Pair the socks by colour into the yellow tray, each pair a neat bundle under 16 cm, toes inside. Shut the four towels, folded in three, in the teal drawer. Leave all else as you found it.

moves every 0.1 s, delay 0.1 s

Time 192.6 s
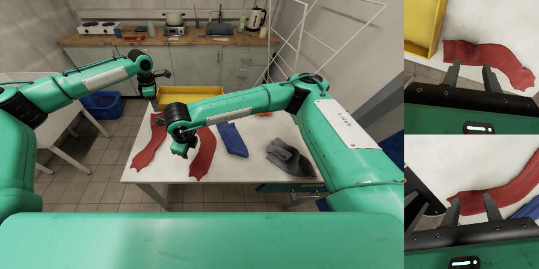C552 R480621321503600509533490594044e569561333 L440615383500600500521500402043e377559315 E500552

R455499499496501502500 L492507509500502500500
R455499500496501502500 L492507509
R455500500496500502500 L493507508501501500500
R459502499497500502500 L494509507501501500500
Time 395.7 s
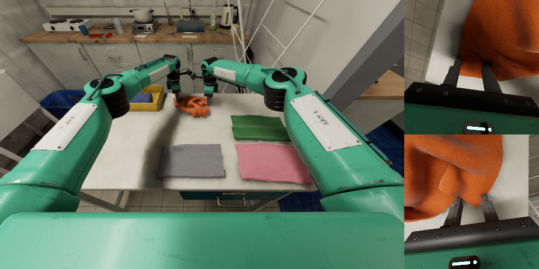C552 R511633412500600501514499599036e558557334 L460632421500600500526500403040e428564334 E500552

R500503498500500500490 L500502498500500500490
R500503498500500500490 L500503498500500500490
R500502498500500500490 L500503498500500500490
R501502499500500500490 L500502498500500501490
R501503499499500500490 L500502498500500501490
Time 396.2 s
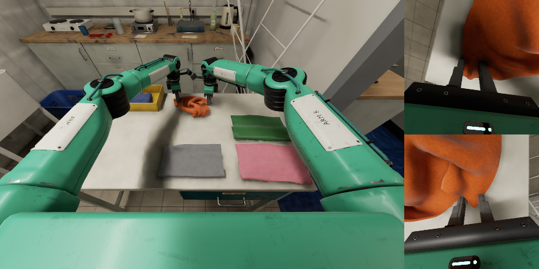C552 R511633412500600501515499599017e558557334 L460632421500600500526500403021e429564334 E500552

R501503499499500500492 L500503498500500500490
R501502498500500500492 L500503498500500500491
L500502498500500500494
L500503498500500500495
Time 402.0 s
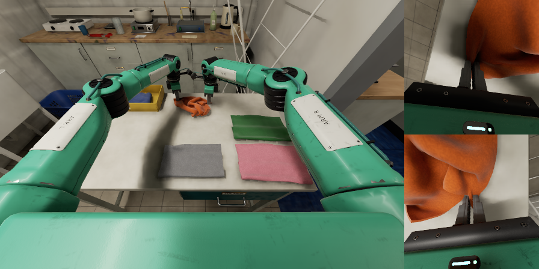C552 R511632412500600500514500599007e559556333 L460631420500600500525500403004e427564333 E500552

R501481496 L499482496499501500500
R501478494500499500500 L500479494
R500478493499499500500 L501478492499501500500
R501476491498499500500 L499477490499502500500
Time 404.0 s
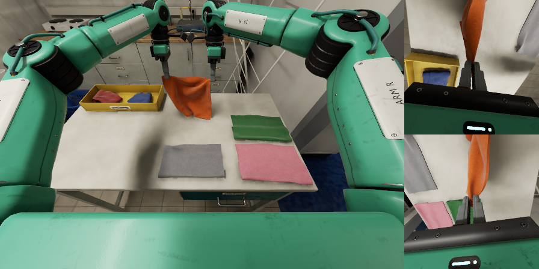C552 R512581388500598480502520598007e574527328 L458581394500598480506480402004e407539328 E500552

R501482483495499500500 L500481481495502499500e499487497
R501483484496498500500 L500482481495502499500e499482496
R501483484496498501500 L500482482496501500500e500482496
R501482483496499501500 L500482482496501500500e501482496
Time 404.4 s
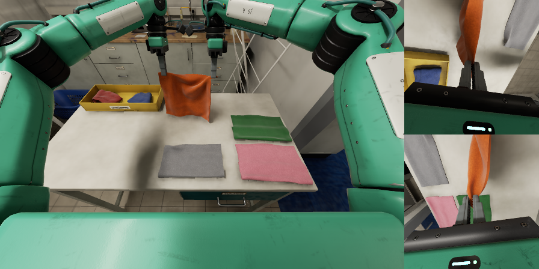C552 R512573381500597474499526597007e576523327 L458573386500597474504474404004e405532325 E500552

R501482483496499500500 L500482482495502500500e502482495
R501483484496499500500 L500482482495502500500e502482494
R501483484495499500500 L500482482496502499500e501482494
R501486487496499500500 L500485485497502499500e501487496
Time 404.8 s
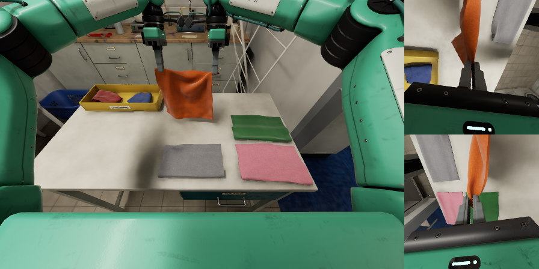C552 R512565374501595468498532595007e577520325 L458565379500595468501468405004e403522322 E500552

R501490490 L500490490497501500500e503492497
R501495494499500500500 L500495494
hold
R501499499
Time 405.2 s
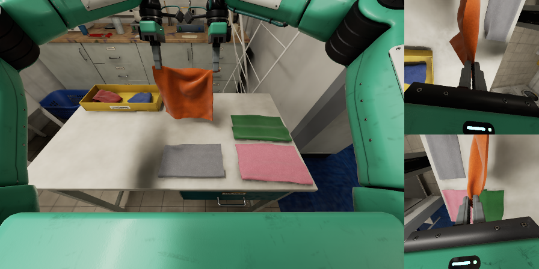C552 R512563372501594466498534594007e578519325 L458563376500594466500466406004e403520321 E500552

hold
hold
hold
L501499499
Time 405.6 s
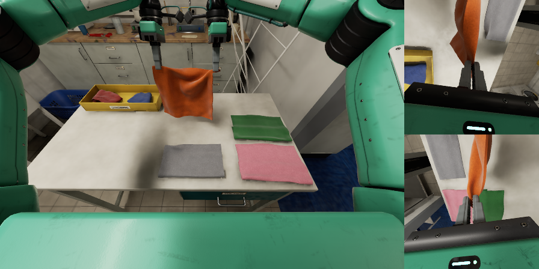C552 R512563372501594466498534594007e578519325 L458563376500594466500466406004e403520321 E500552

hold
hold
L500499499
hold
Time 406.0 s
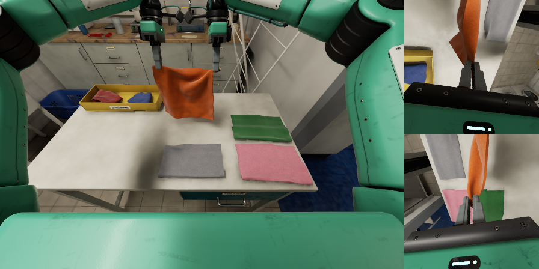C552 R512563372501594466498534594007e578519325 L458563376500594466500466406004e403520321 E500552

hold
hold
hold
hold
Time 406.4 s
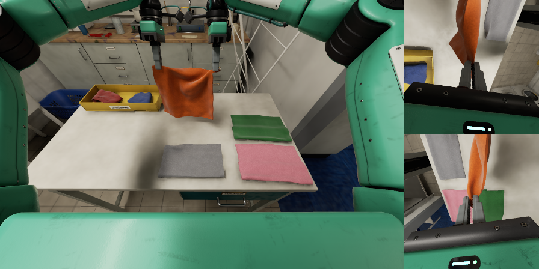C552 R512563372501594466498534594007e578519325 L458563376500594466500466406004e403520321 E500552

hold
hold
hold
hold
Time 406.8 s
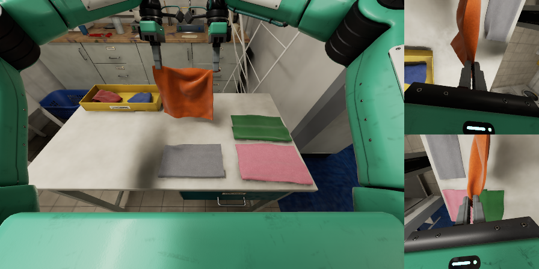C552 R512563372501594466498534594007e578519325 L458563376500594466500466406004e403520321 E500552

hold
hold
hold
hold
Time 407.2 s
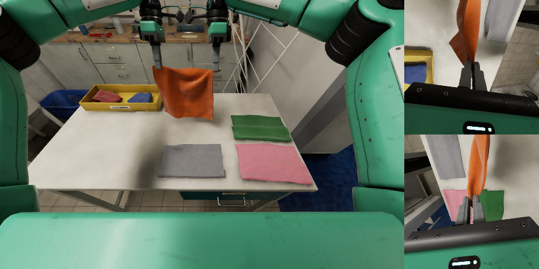C552 R512563372501594466498534594007e578519325 L458563376500594466500466406004e403520321 E500552

hold
hold
hold
hold
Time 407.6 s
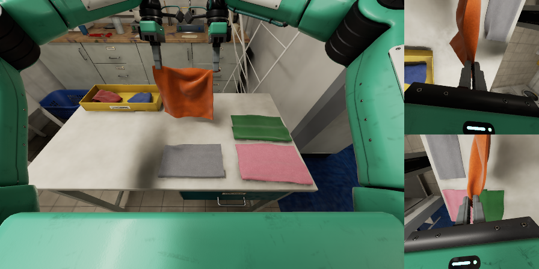C552 R512563372501594466498534594007e578519325 L458563376500594466500466406004e403520321 E500552

hold
hold
hold
R500500503 L500500503
R501500507 L500501507
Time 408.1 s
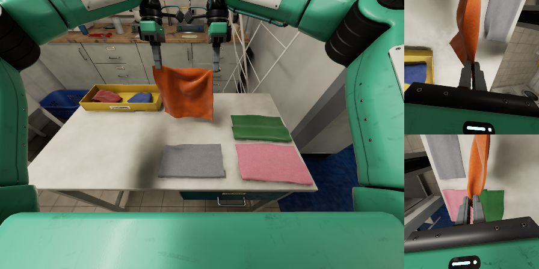C552 R512563372501594466498534594007e577519325 L458563377500594466500466406004e404520321 E500552

R502501512 L500503512
R502502516500501500500 L500503515
R501502518 L499503517
R502502517 L499504517
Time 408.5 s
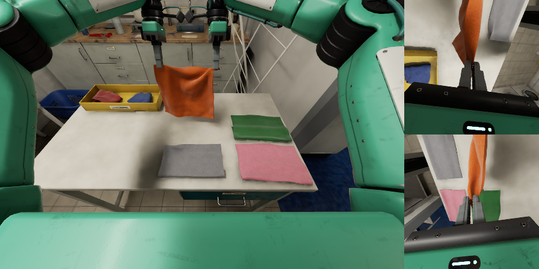C552 R513564379500594465498535594007e572522327 L458564383500594465500465406004e409522324 E500552

R502502516500501500500 L499504516500500499500
R502502516 L500503515
R501503514501501500500 L499504513
R501505510 L500507509501501500500
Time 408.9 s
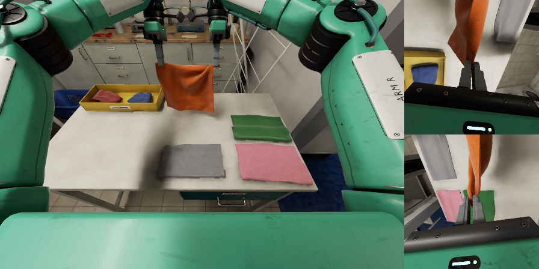C552 R513565387500594465499535594007e564525328 L457567391501594465500465406004e417526327 E500552

R502508503 L500509503e508504503
R501511496 L500511496
R501513491 L499512491
R501514488 L499514488
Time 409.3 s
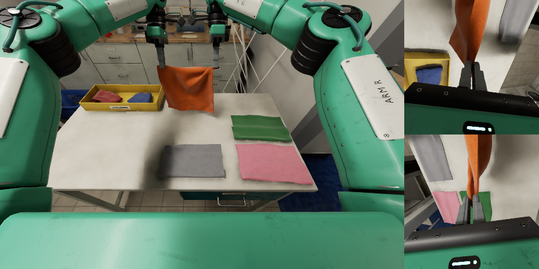C552 R513570388500594466500534594007e566527329 L457571392500594466499466406004e414527327 E500552

R501513486 L500513486
R501512485 L501512485
R501511484 L500511484
R501510483 L500510483
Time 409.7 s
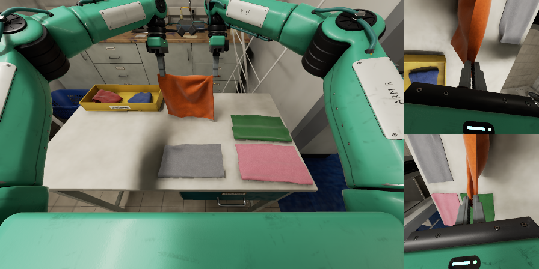C552 R514576382500594466500534594007e574528328 L457578386500594466499466406004e407529325 E500552

R500510483e510501499 L500510483e490502497
R500510484 L500509483
R501509483 L500509483
R501509483 L500510483
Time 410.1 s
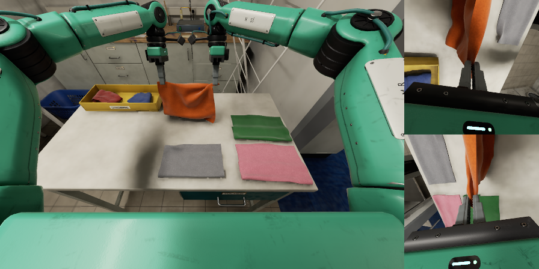C552 R514581375500594466500534594007e581528327 L457582379500594466499466406004e400529323 E500552

R501510483 L500510483
R501510483 L500509483
R500509483 L500508483
R500507483 L500507482e493500497
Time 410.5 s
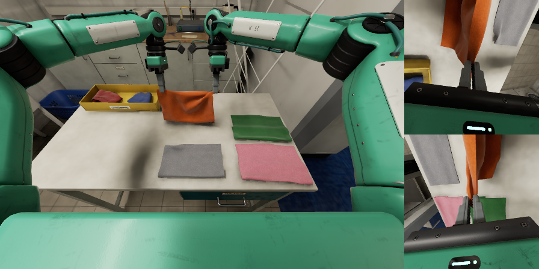C552 R514586368500594466500534594007e586529327 L457587372500594466499466406004e394530321 E500552

R500505482 L500506481499500501500
R501504481 L500505481
R501504480 L500504481
R501505480 L500504481
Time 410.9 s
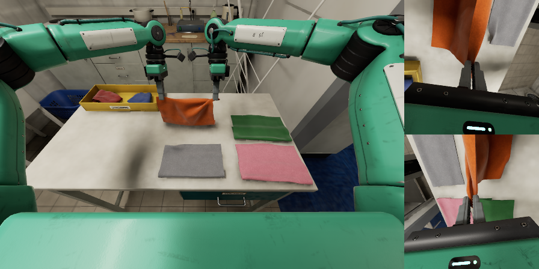C552 R513588360500594466500534594007e590529325 L457590364500594466499466406004e390530319 E500552

R501504481 L500504481
R501504481e506499498 L500504480
R501504481e506497497 L500504480
R501504480e506500498 L500504481
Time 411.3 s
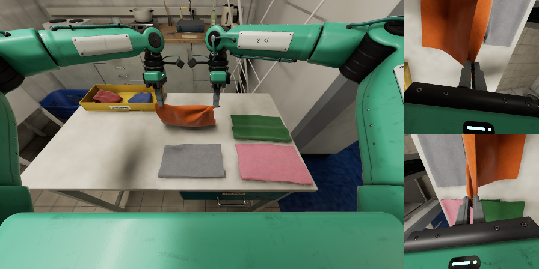C552 R514591352500594466500534594007e594528324 L457593356500594466499466406004e385531316 E500552

R500505480 L500504481
R500505481 L500504481
R501504481 L500504481e493500495
R501504481 L500504481
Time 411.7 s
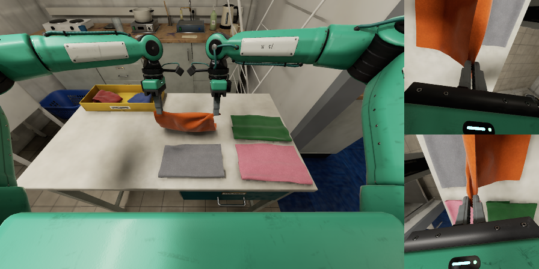C552 R513593344500594466500534594007e597529323 L456595348500594466499466406004e381531314 E500552

R501503484 L500503484
R501502489 L500502489
R501501494 L501500494
hold
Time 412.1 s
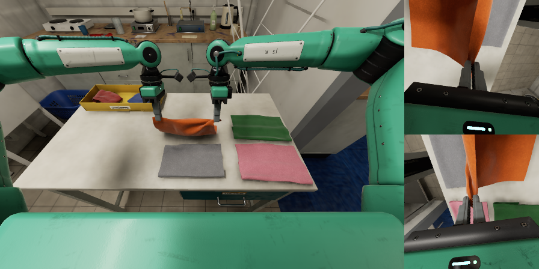C552 R514595338500594466500534594007e599529322 L456597342500594466499466406004e379531312 E500552

hold
hold
R500499499
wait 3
R501500502 L500500502
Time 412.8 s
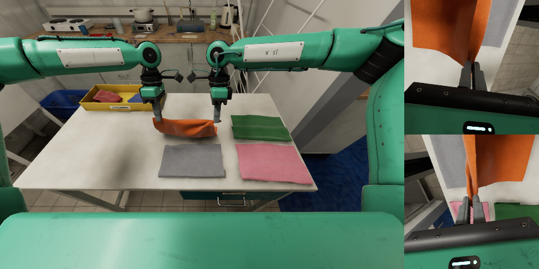C552 R513595338500594466500534594007e599529322 L457596342500594466499466406004e379531312 E500552

R501501505 L500501506
R501502508500499500500 L501503510500501500500
R501502510 L501504513
R501502511500499500500 L501503515500501500500
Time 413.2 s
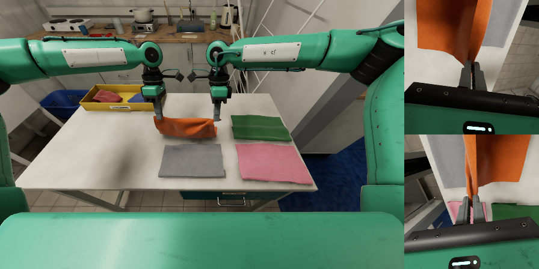C552 R514596342500594465499535594007e598530323 L457598347500594465499465406004e382533314 E500552

R501502511501498501500 L501503515500502500500e510501507
R501503511 L501504514
R501505511500499500500 L501505513501501500500
R501507511500498500500 L500507513
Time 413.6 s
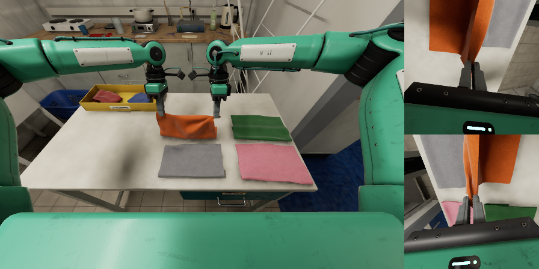C552 R514598348500594466497534594007e596532324 L457600354499594466497466406004e385533317 E500552

R501509511501497501500 L500509512500501500500
R501510511501497501500 L501509510500502500500
R501510511501497501500e493506504 L501509510
R501510511501497501500e492505504 L501510510
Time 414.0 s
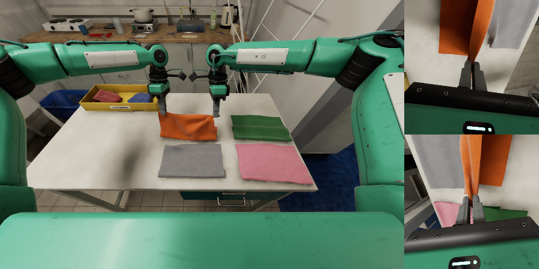C552 R514602353500594467492533594007e594535326 L457604359499594466495466406004e388536319 E500552

R501510511501498501500 L501510511500501500500
R501510511501498501500 L501510511500502500500
R501510512501497501500 L501509510
R501510511501497501500 L501509510
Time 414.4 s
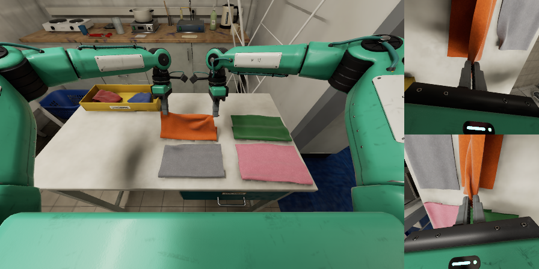C552 R514607359500595468488532594006e592538327 L457609364498594466493466406004e392540322 E500552

R500510511501497501500 L501509511500501500500e512505507
R500510511502498501500 L501510510500502500500
R501511511502497501500 L501510510
R502511511501496501500 L501510510501501500500
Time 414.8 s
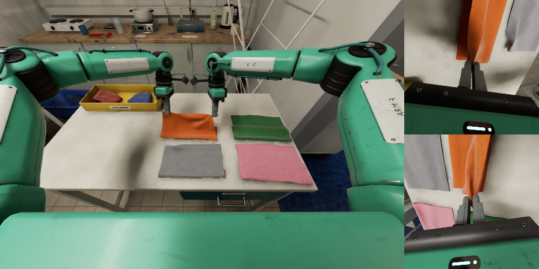C552 R515613364500595469483530594006e590541328 L457614370497594465492465407004e395542324 E500552

R501511511502496501500 L501510509
R501511510502495501500 L501510508500501500500
R501511510502495501500 L501510508
R500511511503495502500 L501510508
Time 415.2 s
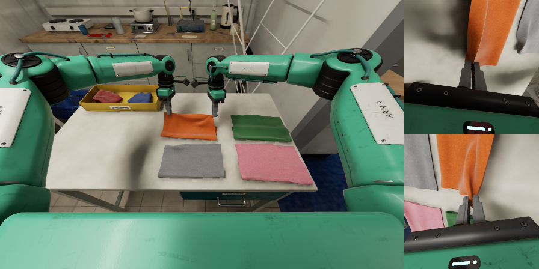C552 R515618369501596471476528593006e587545329 L458619374497594466491465407004e399546326 E500552

R500511511503495502500 L501511508501501500500
R501511510502495501500 L501511508
R501511510502495501500 L501510508500501500500
R501511510502495502500 L501509509
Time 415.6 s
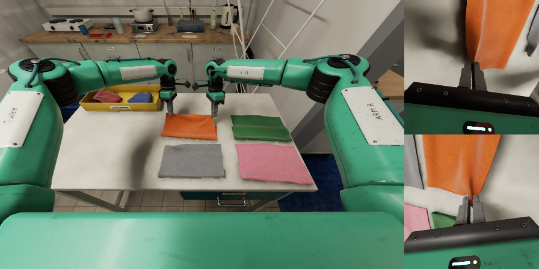C552 R515623374500597475468524592006e585548330 L458624378497594466490466407004e402549328 E500552

R501511511503494502500 L501509509e514506505
R501511511503494501500 L501509509
R500510510502494501500 L501508508
R500508508502495501500 L500507506
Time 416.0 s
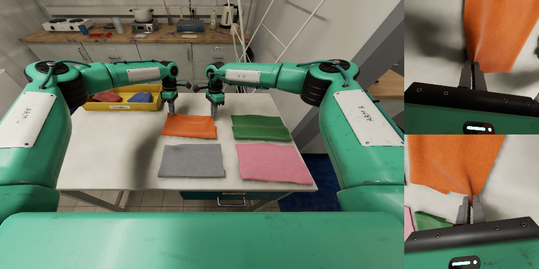C552 R515628380500598478459520589006e583552331 L458628383496594466490466407004e407551329 E500552

R501506505502497501500 L500505504
R501502502501498501500 L501502502
R500500500
hold
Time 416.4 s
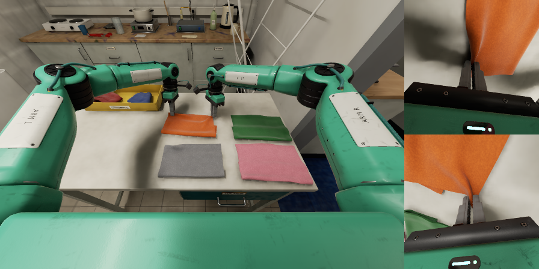C552 R515630381500598479456519588006e582553331 L458630384496594466490466407004e408553330 E500552

R500499499
hold
L500500498
hold
R500498500
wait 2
